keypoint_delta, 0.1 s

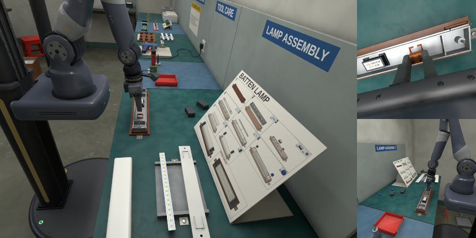R -126 463 742, 13 99 2, 13 0 -99, 23. Base. Camera 527, 5 57 82, 100 -9 0

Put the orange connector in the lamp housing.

R501514501502501478496501523 B500500500
